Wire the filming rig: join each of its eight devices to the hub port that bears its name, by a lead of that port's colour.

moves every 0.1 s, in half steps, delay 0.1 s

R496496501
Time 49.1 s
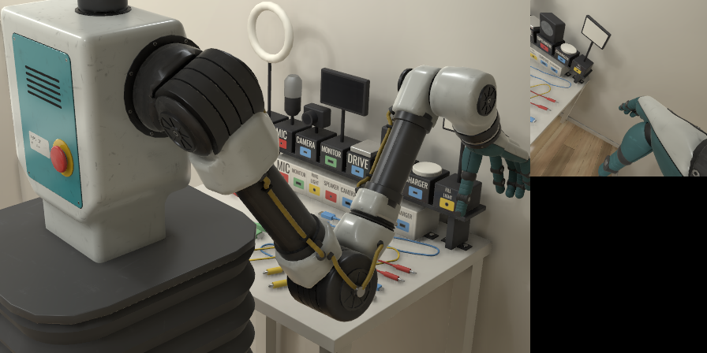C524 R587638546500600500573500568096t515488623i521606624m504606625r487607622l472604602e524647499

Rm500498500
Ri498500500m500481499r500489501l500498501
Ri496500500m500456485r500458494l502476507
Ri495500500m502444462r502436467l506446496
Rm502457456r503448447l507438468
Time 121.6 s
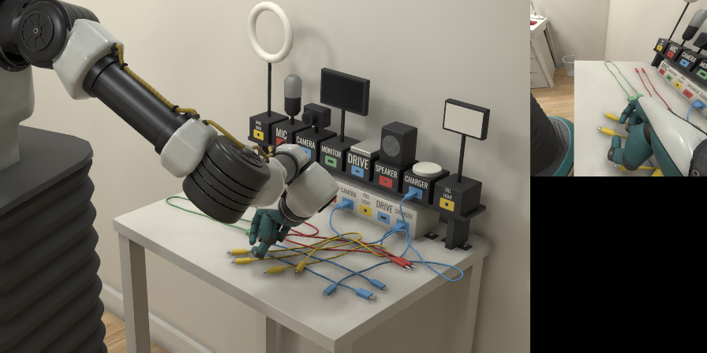C524 R496694601460591494487500599013t517528607i517567608m507544574r490540566l478539560e487617516

R487508497500530500500
R487510497500530498500
R489508496500528500500
R489508498500522500500
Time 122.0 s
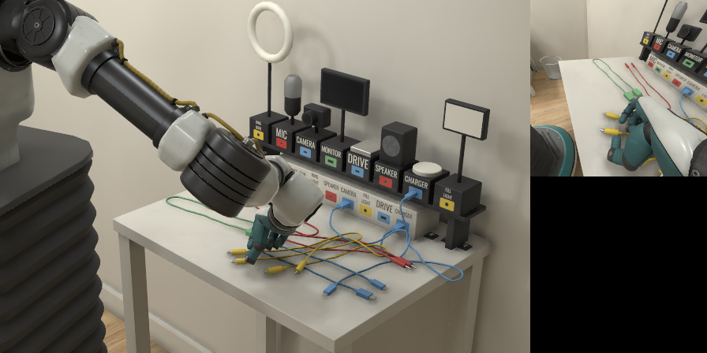C524 R494696601460591503507500600013t517527607i517567608m507544574r490540566l478539560e487612511

R494512499500514500500
R496518501500508500500
R498522502
R496520503
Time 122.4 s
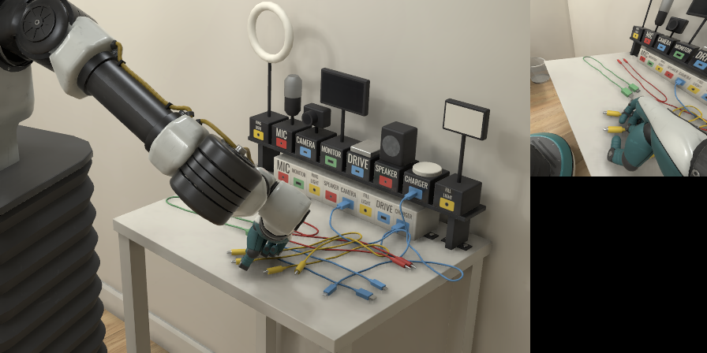C524 R492699600460591508519500598013t517527607i517567608m507544574r490540566l478539560e484614508

R496510503
hold
hold
hold
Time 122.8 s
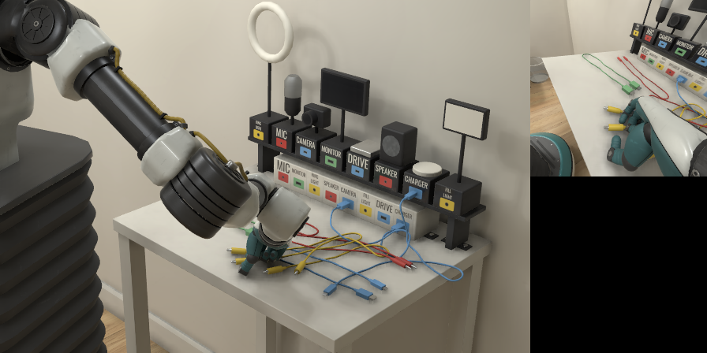C524 R492701600460591508519500598013t518527606i517567607m507544574r490540566l478539560e481619508

Rt499505501i500496501
Rt500505500
Ri501495500
Ri501495500
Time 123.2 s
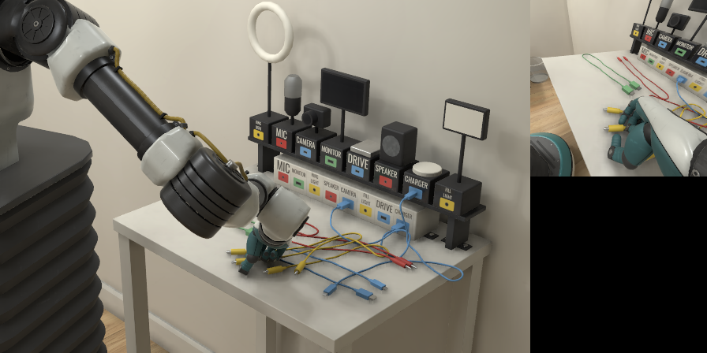C524 R492701600460591508519500598008t518530606i518564608m507544574r490540566l478539560e481618508

R498504500498500500500i501495500
Rt499501500i500495500
R498502498t499503501i500495501
Rt499504501i499501501
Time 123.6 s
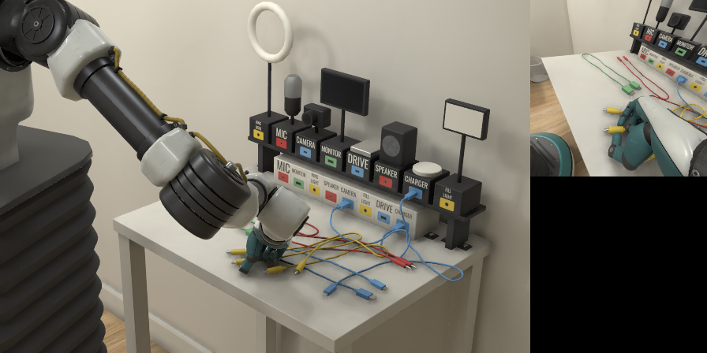C524 R492701601460591508519500598005t518532606i519559607m507544574r490540566l478539560e481619509

Rt500504498i501496498m500500499r500500499l500500499
Rt501510495i502491495m500500497r500500497l501500497
R498502500t501513493i503486493
R498490502m500500497r500500497l501501497
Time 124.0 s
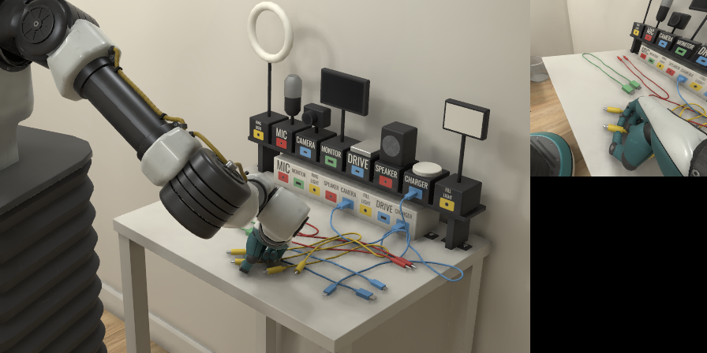C524 R492702600460591508519500598001t519535605i519557606m507544573r490540564l479539558e481619508

R498478502500502500500t500513494m500500497r500500497l501501497
R498468502500508500500t500511495i502490495m500500497
R498466502500516500500t500507497i501494497m500500497r500500497l500500498
R506468507500522500500t500505497i501495497m500500497r500500497l500500498
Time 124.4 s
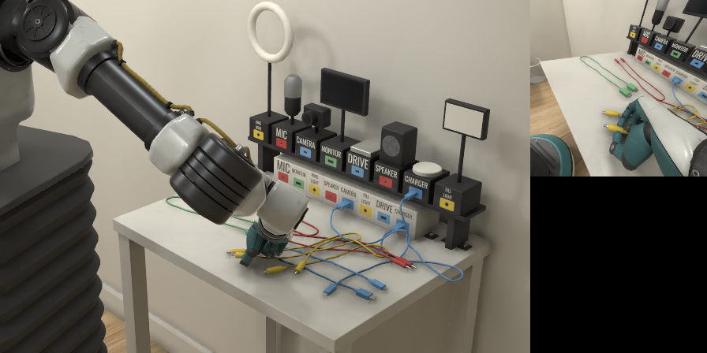C524 R493697600460591509523500597000t518535606i519556607m507544569r490540561l479540555e484613508

R515470515500524502500m500500497l500500498
R537478529500528502500m500500497r500501497l500501498
R556486542500532502500i501495498m500500497
R565492546500534502500
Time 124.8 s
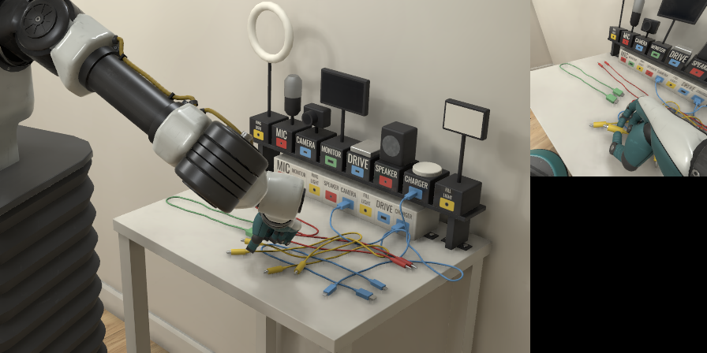C524 R499692605462591517541501591001t518534606i519556607m507544565r490541558l479540552e486608507

R567492547500534500500m500501498r499501499l500501499
R563494546500534500500t500507497i501494497
R560494545502534500500t500508496i501493496r499501499l500501499
R553494540502534500500t501509495i502492495r500502499
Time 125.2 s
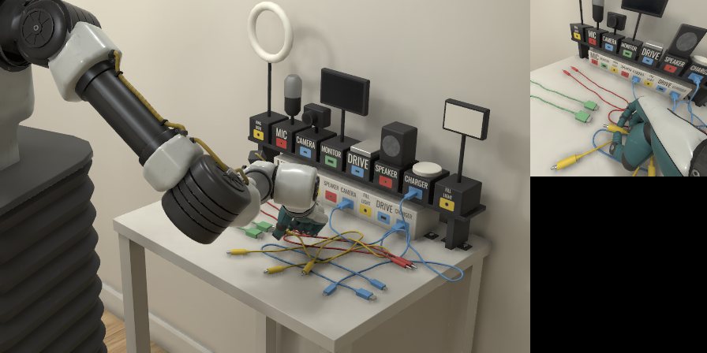C524 R513691615466590526563501578001t518535606i519556607m507545563r490542556l478541551e481623512

R546494533500536500500t501511494i502490494
R536496527500534500500t501512494i502489494
R527496521502534500500t501513493i502488493
R519498514502534500500t500511494i502490494
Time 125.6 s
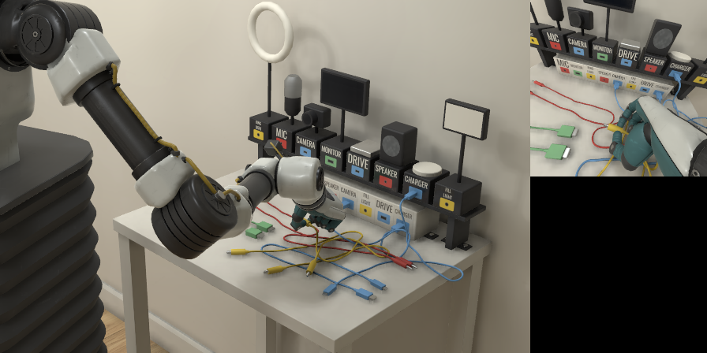C524 R523691622473590535580501560000t519535606i519556607m507545563r490543556l478542551e476634520

R513498512502534500500t500507497i501494497
R510498510502534500500t500505498i501495498
R510498508502534500500
R510500508500534500500
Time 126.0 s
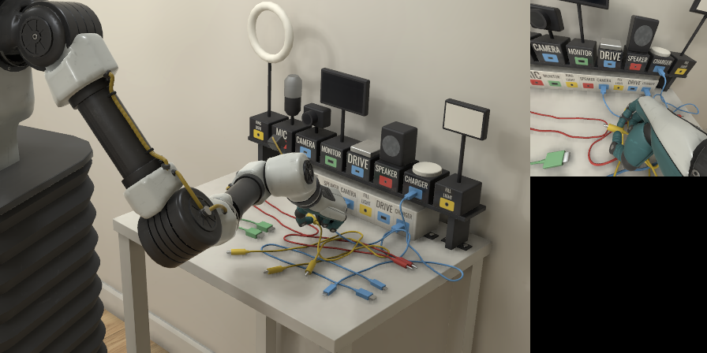C524 R527691624483589542593500538001t519535606i519556608m507545563r490543556l478542551e470641525

R508500511500534500500t500506497i501495497
R508498511502534500500
R510498510502534500500
R510500508500532500500
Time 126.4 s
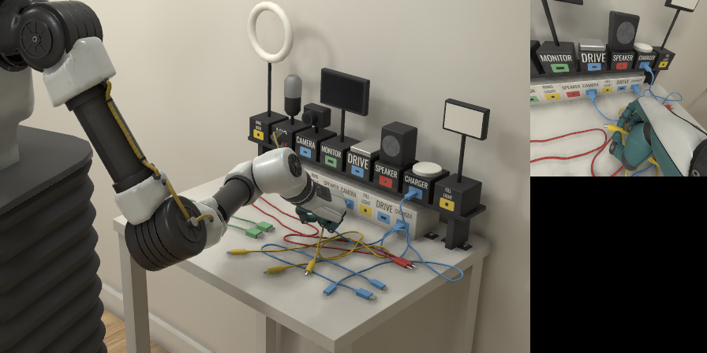C524 R529691626494589546599500513001t519535606i519556607m507545563r490543556l478542551e464647532

R508498511500532498500
R508498511502534498500
R510498510502534500500
R510500508502534500500
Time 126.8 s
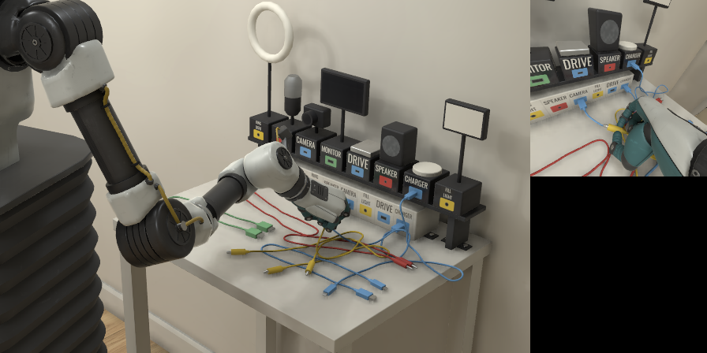C524 R532691628506588547599500488001t519535606i519556607m507545563r490543556l478542551e458652541

R510498510500534500500
R508498511500534500500
R510498510502534498500
R510500508502534498500
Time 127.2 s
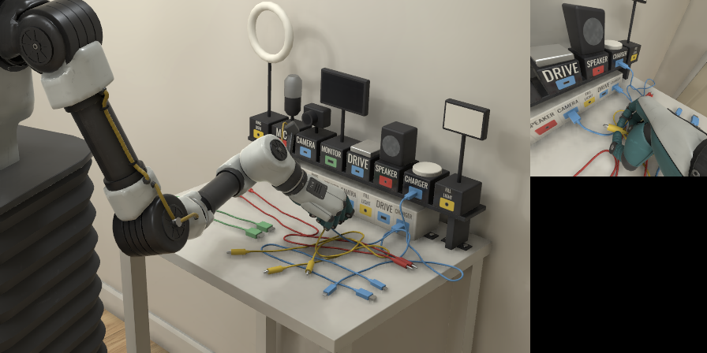C524 R535691630517588545593500464001t518535606i519556607m507545563r490543556l478542551e455654551

R510500508500534498500
R510498510500534500500
R511498512502532500500
R513504516502530498500
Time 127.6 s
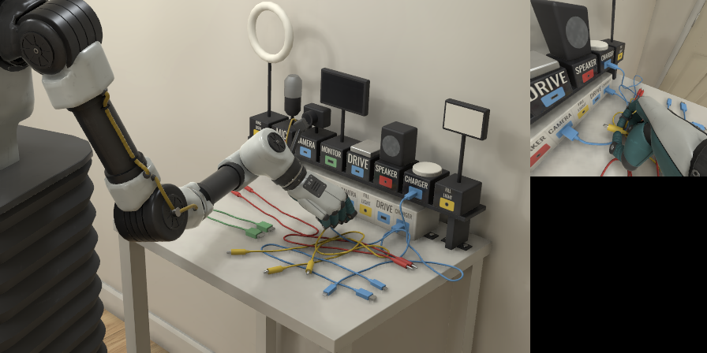C524 R538692632528587540581500442001t518535606i519556607m507545563r490543556l478542551e454654563

R521510520500526498500
R526516527500516500500
R529518531
R526512529i501494497
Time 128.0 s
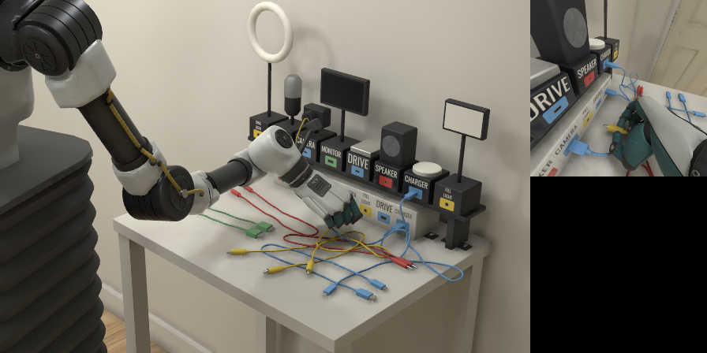C524 R544695636535587535571500430001t518535606i519556607m507545563r490543556l478542551e455651575

R521504524t500508496i501493496
R511498514t500506497i501494497
Ri501495497
R498496498
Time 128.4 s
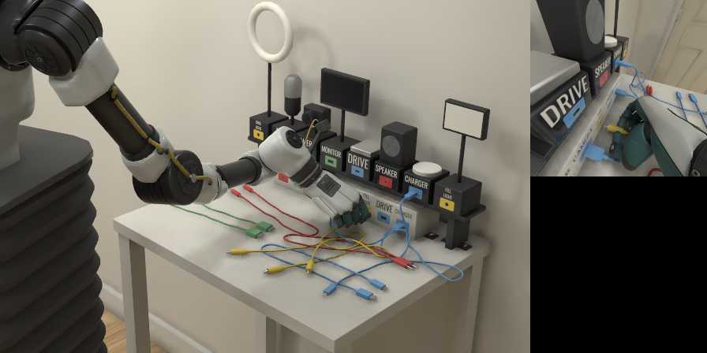C524 R548697641535587535571500430001t518535606i519556607m507545563r490543556l478542551e459646583

hold
hold
hold
R502496500501504504500
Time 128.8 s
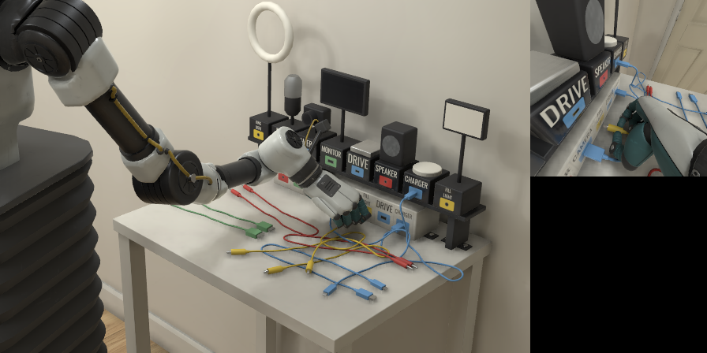C524 R548697641535587535572500430001t518535606i519556607m507545563r490543556l478542551e459646583

R504496499502508508500
R506496501502508508500
R504496501502506508500
R505498503
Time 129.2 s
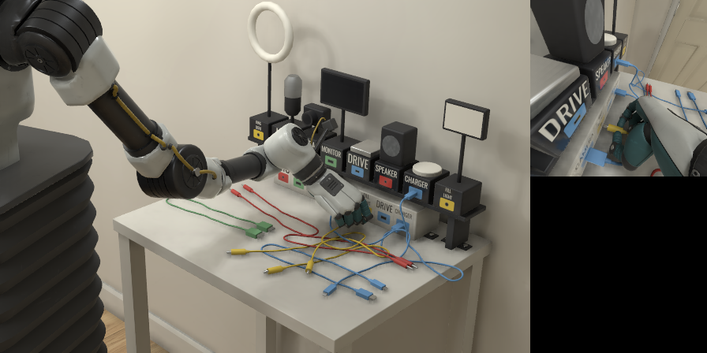C524 R549697641532588535568504427001t518535606i519556607m507545563r490543556l478542551e460645585

R505494505
R505494505500502500500
R504492507
Rt501506497i501494497
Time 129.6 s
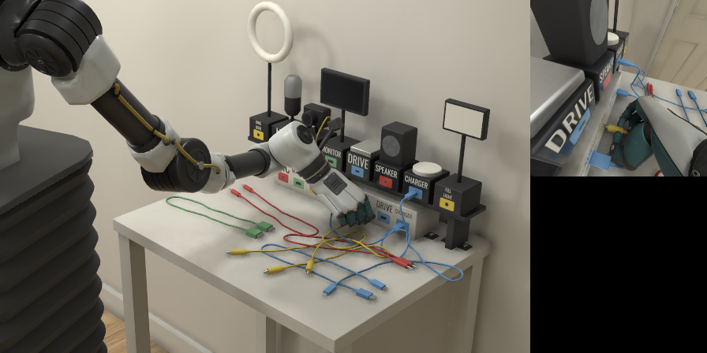C524 R550697642531589534567505426001t518535606i519556607m507545563r490543556l478542551e462643587

R501494504t502507496i502493496
Rt502509496i502491496
Rt502510495i502490495
Rt503514492i502487492
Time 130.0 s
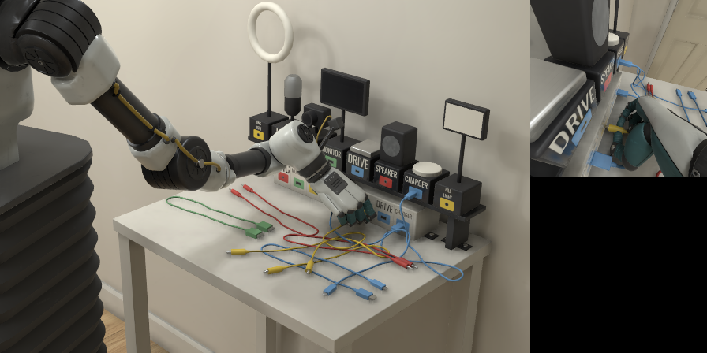C524 R550697642531589534567505426001t518535606i520556607m507545563r490543556l478542551e462642588

R502492508t504522486i504480485r500500501l500500501
R502492512t504524483i504478483
R505492513t504525483
R507492515r500500499l501500500
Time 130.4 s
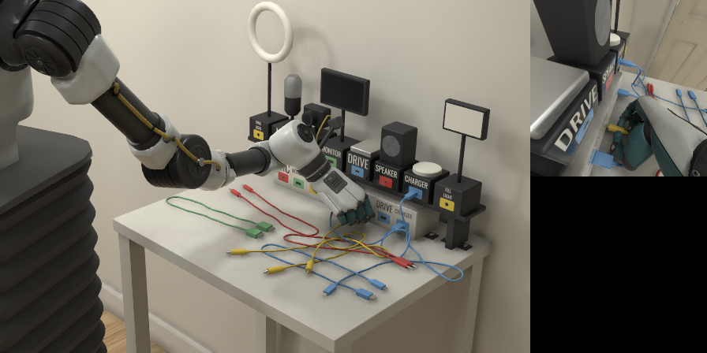C524 R550697643531589534567505426000t518536605i519556607m507545563r490543557l478542552e462642589

R510492516i505477483
R510490516t505524484i506477482
hold
R507490515
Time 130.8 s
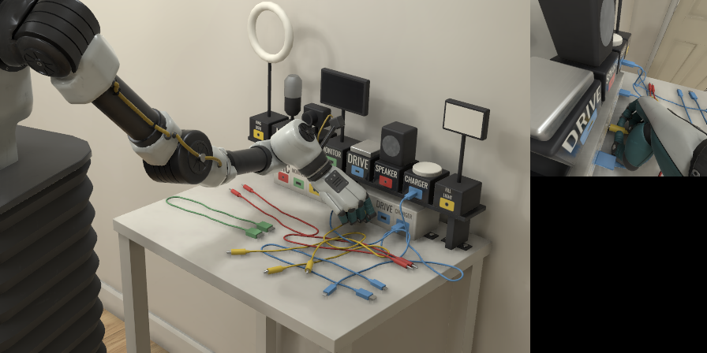C524 R551697643531589534566505425000t516536605i519557608m507545563r490543556l478542551e463640591

hold
hold
R504492507t504519489i504481488
R498496500t501507497i501493497
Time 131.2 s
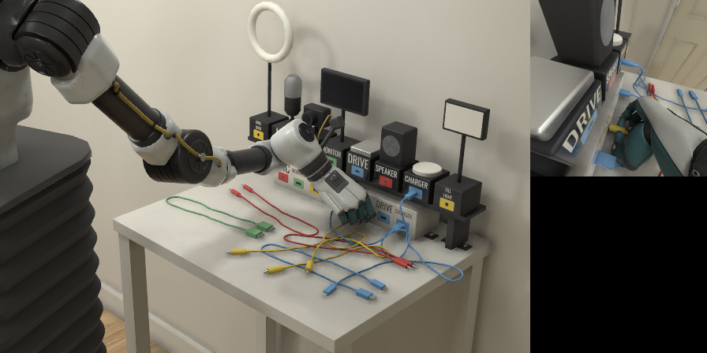C524 R551697644531589534566505425000t516537605i519557608m507545563r490543556l478542551e463640591

R498496498500500500500t500499500i500501500
R498496498498500498500t500497500i500503500
R488494490496500493500t500495500i500505500
R478494480498498488500t501491501i499509499m500499505r500498503l501498502
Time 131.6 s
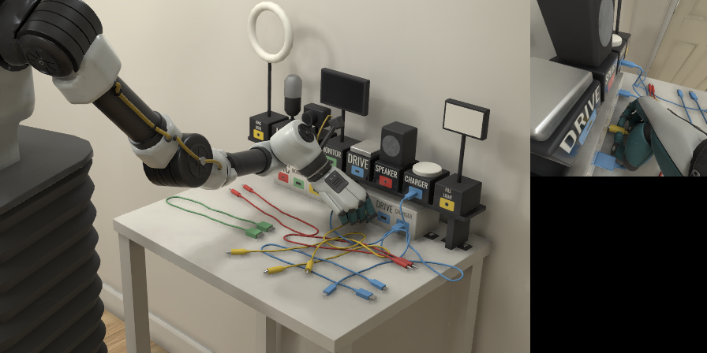C524 R551697643532589533567504426002t516535606i518559608m507545563r490543556l478542551e462641589

R480496484498498490500t501490502m500498507r500497504l500499503
R490496492t501495501i499504500m500498508r500499505l501498506
Rt501500500m499500506r500499503l500499505
Rm499501504l500500503
